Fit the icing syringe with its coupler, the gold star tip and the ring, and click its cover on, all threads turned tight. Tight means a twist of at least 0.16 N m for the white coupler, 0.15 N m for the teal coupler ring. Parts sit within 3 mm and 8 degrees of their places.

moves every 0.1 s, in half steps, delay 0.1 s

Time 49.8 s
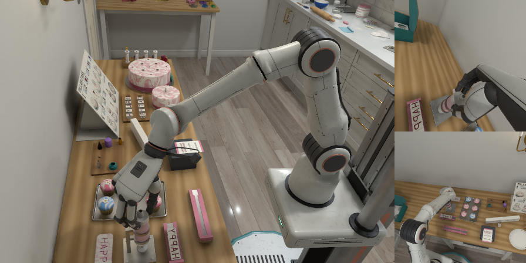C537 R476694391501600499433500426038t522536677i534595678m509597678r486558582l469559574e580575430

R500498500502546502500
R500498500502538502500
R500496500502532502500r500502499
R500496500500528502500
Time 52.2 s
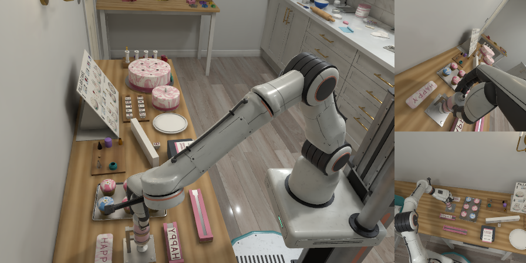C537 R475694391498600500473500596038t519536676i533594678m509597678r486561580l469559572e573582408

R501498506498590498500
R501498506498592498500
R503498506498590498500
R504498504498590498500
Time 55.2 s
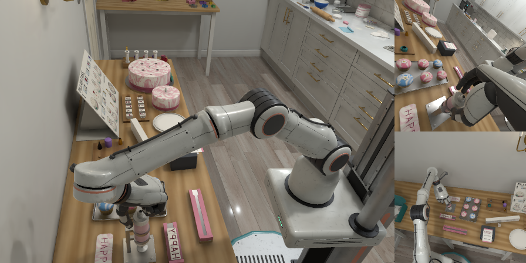C537 R475694392500600501566499575056t521528676i534605678m509605678r486558592l469556584e550605404

Rt500504500i500496500m500494499
hold
Rt500504500
Rt500503500i500496500m500495500
Rt500503500
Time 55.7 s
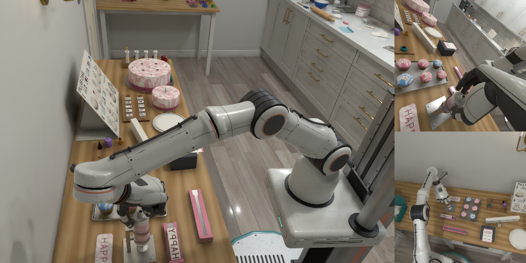C537 R475694392500600501566499575049t522531676i534602678m509600678r486557594l470556584e549605404

Rt500503500i500497500m500496500
Rt500504500i500497500m500501500
Rt500499500i500497500
Ri500497501
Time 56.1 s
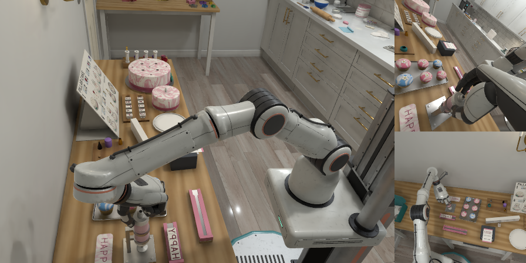C537 R475694392500600501566499575042t522534677i534597678m509598678r486557594l470556584e549605404

Ri500497501
Ri500496500
Ri500493500
Rt500504499i499497499m500498499
Rt500511498i499494498m500495498r500500497l500500497
Rt501518497i498491497m500492498r500500496l501500496
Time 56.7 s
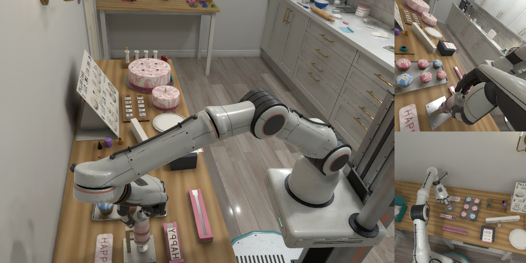C537 R475694392500600501566499575042t522532676i535593679m509599678r486557594l470556584e549605404

Rt501518496i498490497m500492498r500500496
R502498502498516500500i498490497m500492498r500500496l501501496
R504498502498544500500t501515497i499491498m500493498r500500496
R504498502500568500500t502516497i499490498m499491498r500500496l501501497
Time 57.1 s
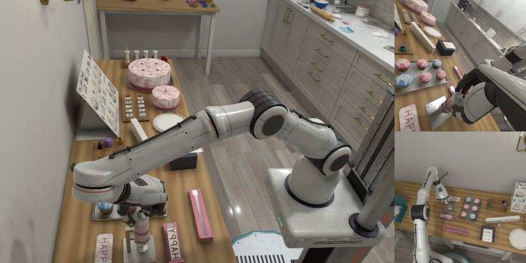C537 R475694392500600500570500571038t521536676i534593678m509597677r486557589l470556580e549606404

R506498501498584500500t506518497m499490497r500501496l500501497
R506498503498580500500t510518497r499501496l500501497
R504498502498562500500t514518497i497490497r499501496l500501497
R504498498496540500500i497492497r499501497l500501497
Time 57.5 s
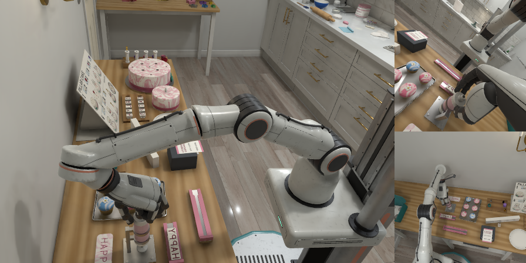C537 R475694392500600502597500524037t515536676i535590678m509597678r486558584l470557576e542613410

R504498496496518500500
Rt506516496m499488496r500502498l500501498
R503496492498502500500
hold
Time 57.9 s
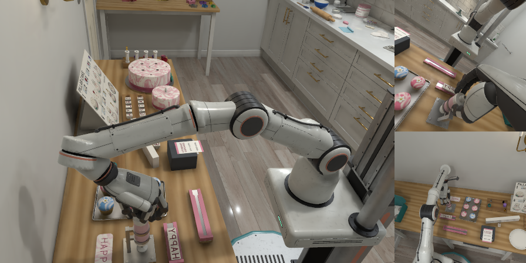C537 R475694393500600501600500507035t521537676i535588677m509598678r486559581l469559573e541613412

Ri498494499r499502499
Rt503508498i499497499m500494498r500501500
Rt499500500i500499500m500499500r500499500
Rt500499500i500501500m500501500
Rt499499500i500501500m500502500r500499500
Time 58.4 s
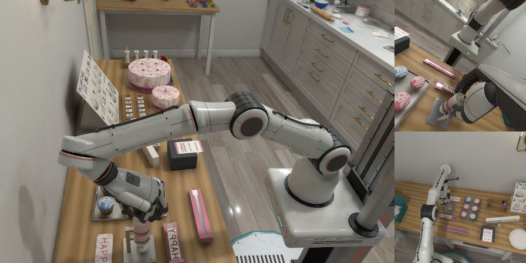C537 R476694393501600501600499507037t522536676i535590678m509598678r486560580l469559572e541614412

R502498496t499499500i499501500m500503500
Rt499498500i499501499m500503500
Rt499497500i499502499
Rm500499500
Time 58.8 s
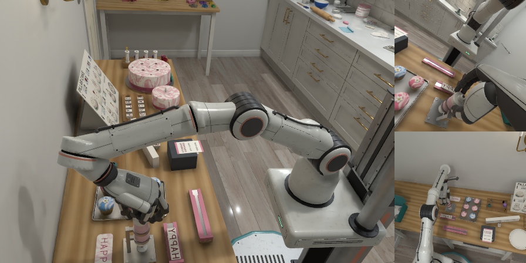C537 R476694392501600501600499506043t521534677i535593678m509601678r486559580l469559572e541614412

Rt500499500
hold
Rt500501500
hold
Ri500499500
hold
Ri500498500
R502484504t500506500i499502501m500494500r500498514l501496513
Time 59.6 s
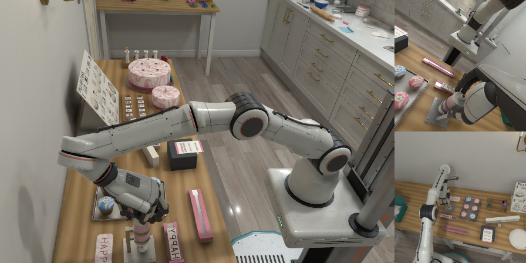C537 R476694392501600500600499506044t521532677i535595677m509601678r486559580l469559572e541614412

R501458506t500511500m500489500
R493450532500494500500t501504499i499499500m500498499r500499511l500498510
R482464571500482500500t501510498i499491499m500496498r500501499l501501499
R471484600500468500500t502516496i499486498m500494497r500500496
